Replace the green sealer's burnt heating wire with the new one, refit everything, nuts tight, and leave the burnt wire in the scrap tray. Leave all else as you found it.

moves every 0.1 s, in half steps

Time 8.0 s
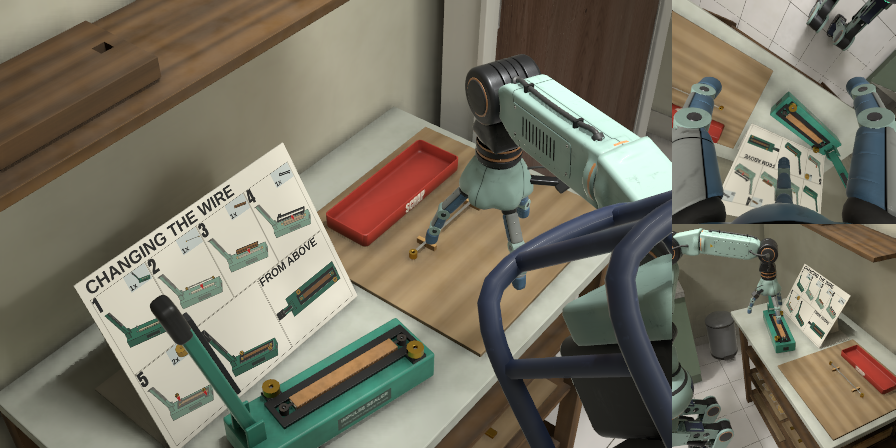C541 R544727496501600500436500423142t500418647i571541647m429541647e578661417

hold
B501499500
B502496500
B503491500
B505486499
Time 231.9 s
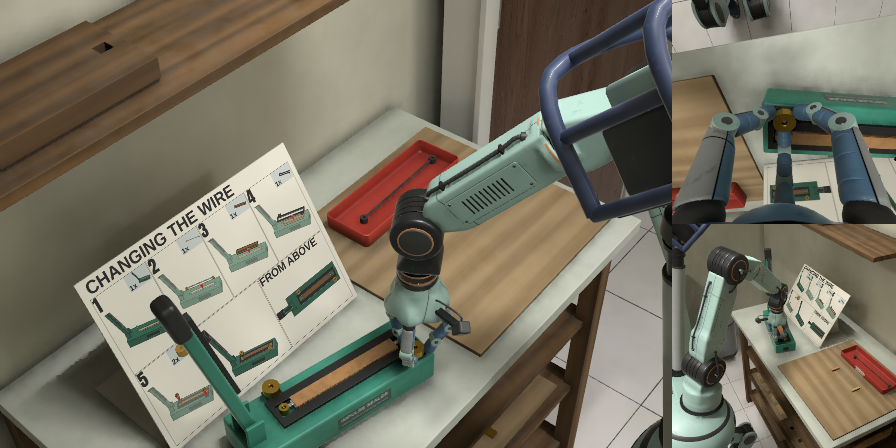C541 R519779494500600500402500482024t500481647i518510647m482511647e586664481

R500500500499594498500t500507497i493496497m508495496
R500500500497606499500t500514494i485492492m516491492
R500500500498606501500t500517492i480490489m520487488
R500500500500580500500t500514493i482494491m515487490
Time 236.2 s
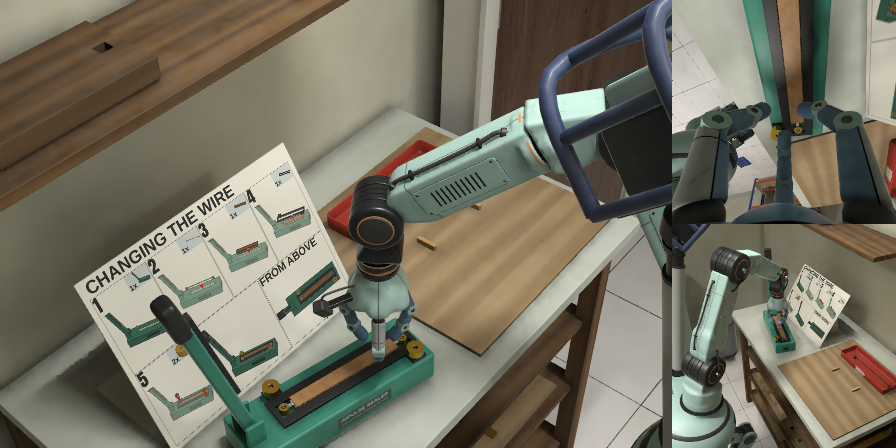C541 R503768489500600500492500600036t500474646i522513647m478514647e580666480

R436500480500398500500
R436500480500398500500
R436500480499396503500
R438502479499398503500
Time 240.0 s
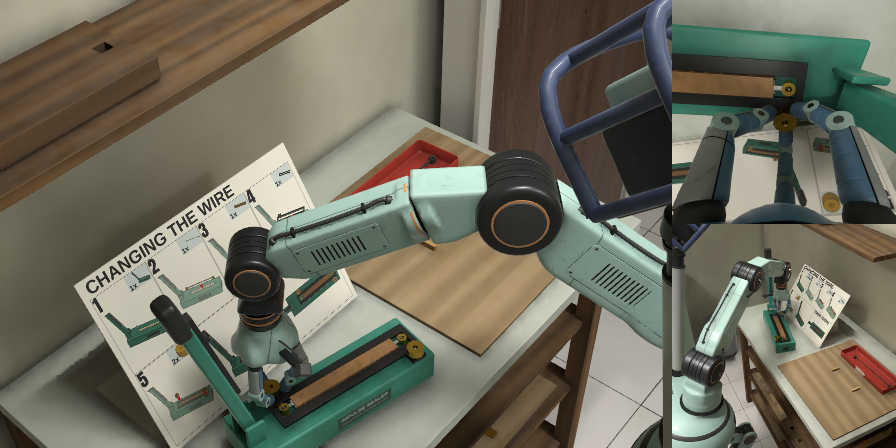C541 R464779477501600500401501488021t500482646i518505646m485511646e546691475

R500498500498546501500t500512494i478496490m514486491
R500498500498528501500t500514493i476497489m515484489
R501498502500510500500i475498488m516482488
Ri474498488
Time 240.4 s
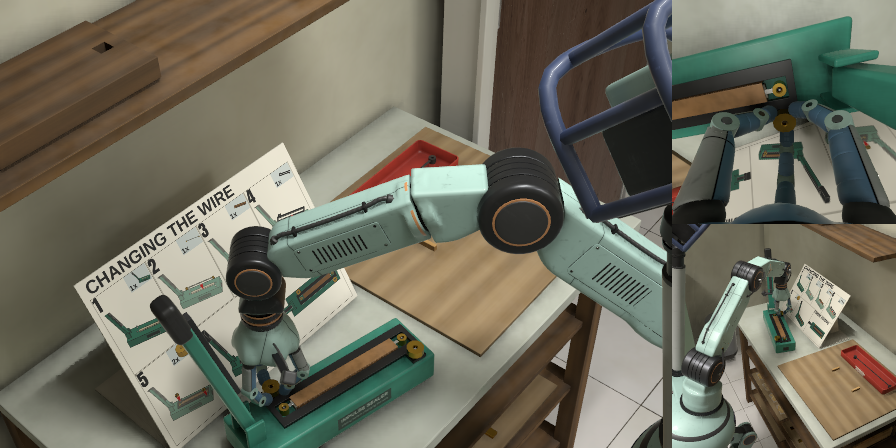C541 R464779477500600499400500509020t500483646i518504646m486512646e547691476

Ri474499488m515481489
R498498501500502500500
R500500500500512500500
R501500502500524500500t500515492m515481488
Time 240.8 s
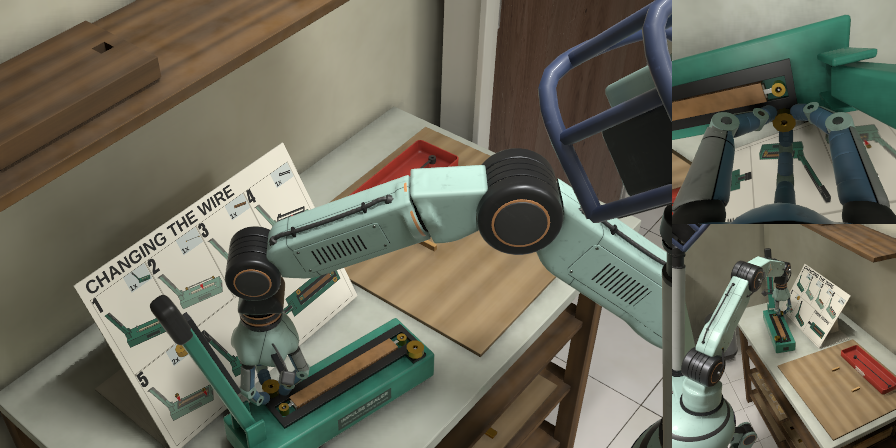C541 R464779477500600499401500511020t500482646i517508646m486511646e547691475

R501500502500530500500
R501500502500528500500
R501500502500518500500m514480488
R501500502500508500500i474498487
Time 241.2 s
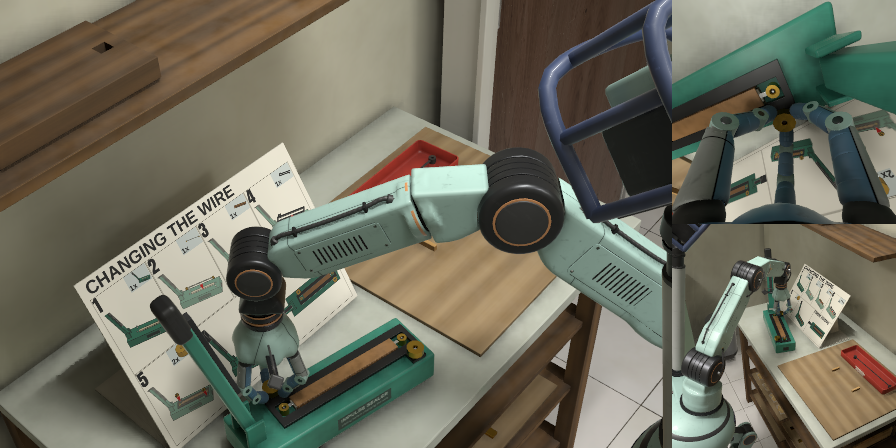C541 R464779477500600499404500529020t500482646i517506646m486512646e547690476

Rm513478488
hold
Rt500512495i481495491m513486491
Rt500504499i493500498m504494498
Rt500499500i501501500m499500500
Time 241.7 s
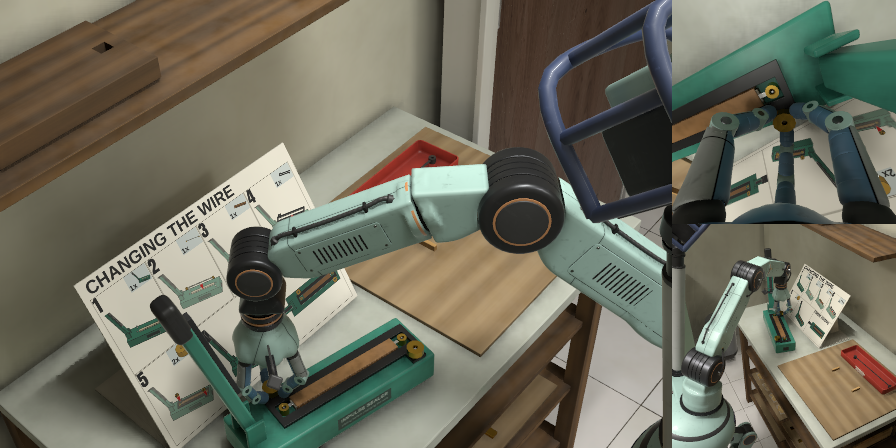C541 R464779477500600499405500531021t500481646i518506646m486513646e547690476

Rt500497500i502502500m497501500
Rt500495500i503503500m495502500
R498500501t500486500i510510500m486505500
Rt500489500i511511499m488504500
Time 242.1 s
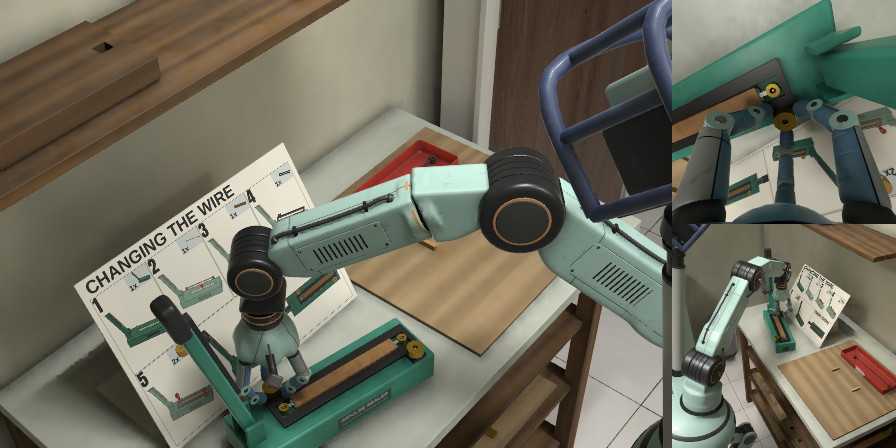C541 R464779478500600499405500531034t500475646i522510647m480515647e547690476

Rt500491500i511510499m492502500
Rt500492501i504504500m497500500
Rt500492502i499500500
R503500498t500491502i497498500
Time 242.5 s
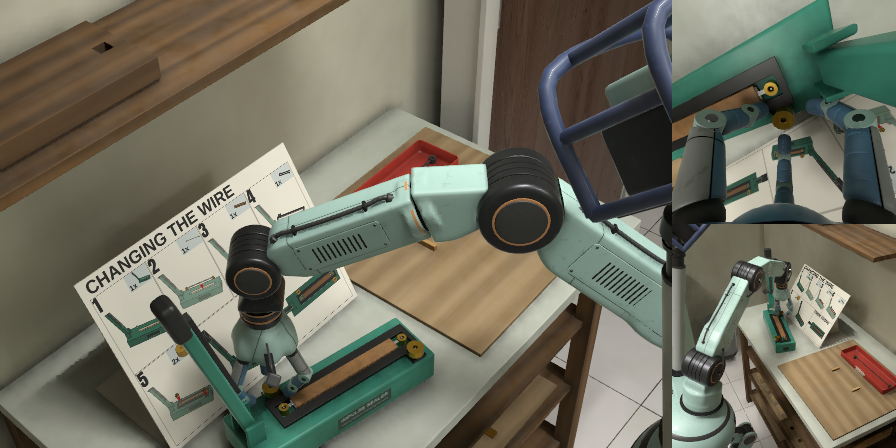C541 R464779478500600499405500531049t500471645i531519646m472517647e547691476

R503492498t500490502i498498500
R503478498
R504456499t500499501
R513440501t500504500
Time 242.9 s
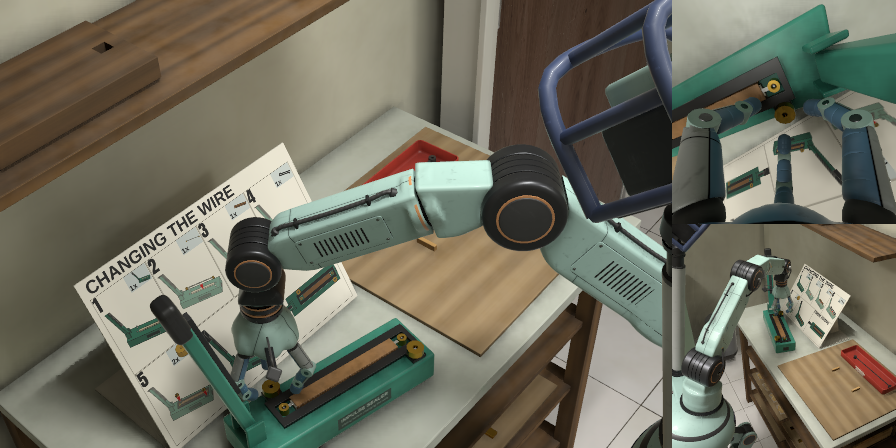C541 R465774478500600499405500531053t500462647i529517646m472517647e548689475

R536436507
R563442512
R579444515
R583448517t500501500
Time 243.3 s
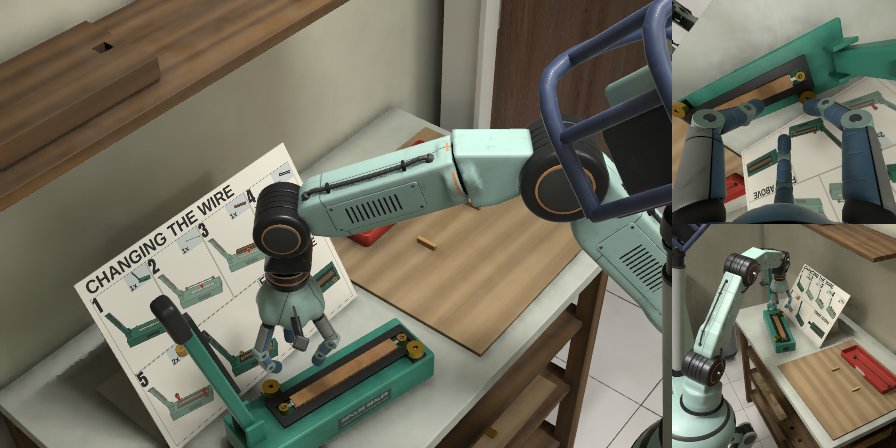C541 R476761480499600499405499531051t500466647i529517646m472517647e561677477

R575456515
R564462513
R546472508
R528484506
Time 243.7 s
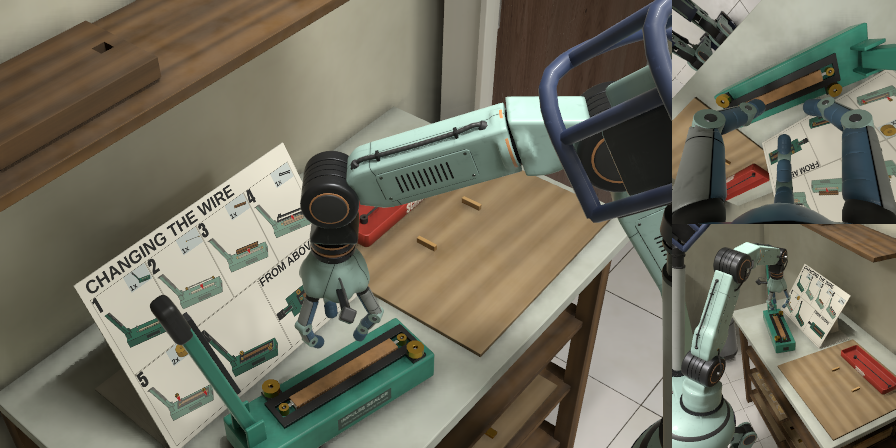C541 R490752482499600499405499531050t500467647i529517646m472517647e575668478

R511494502
hold
R500500500
hold
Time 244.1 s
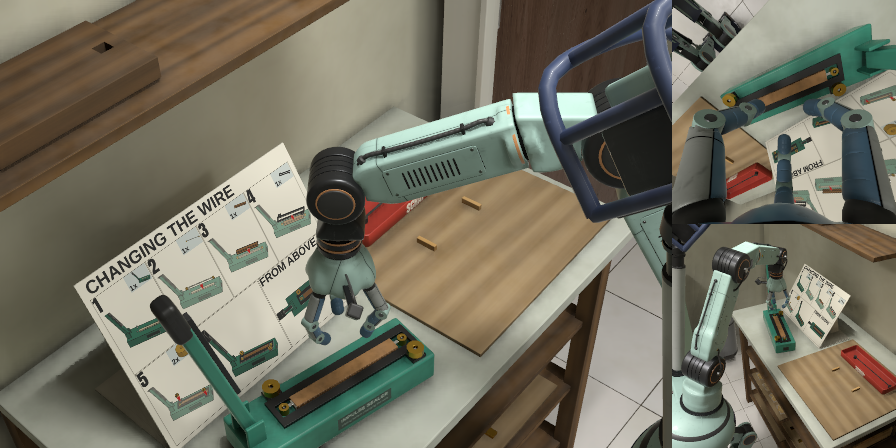C541 R492752482500600499405500531050t500467647i529517646m472517647e576668478

hold
hold
hold
hold
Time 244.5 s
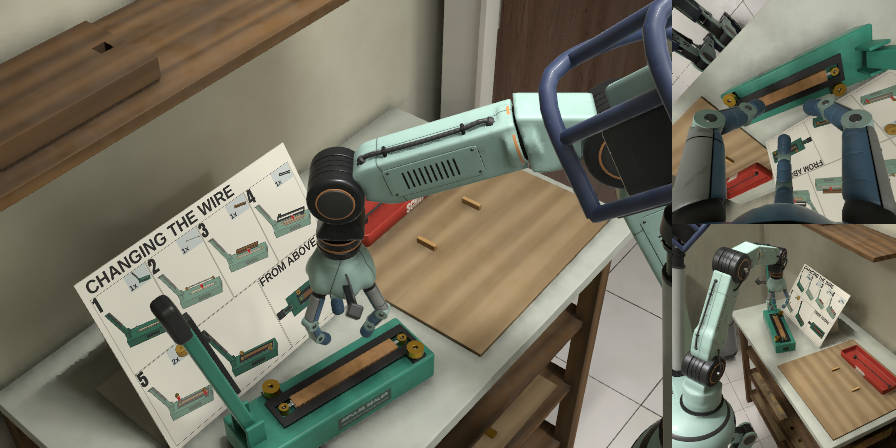C541 R492752483500600499405500531050t500467647i529517646m472517647e576668478

hold
hold
hold
hold
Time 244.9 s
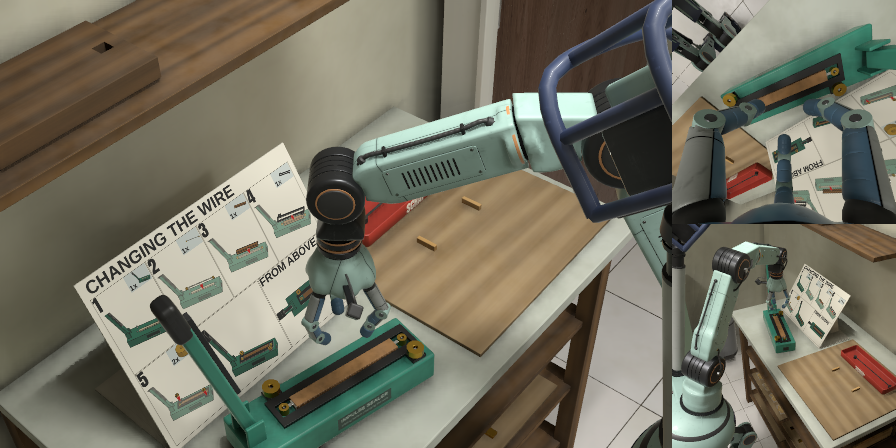C541 R492752483500600499405500531050t500467647i529517646m472517647e576668478

done
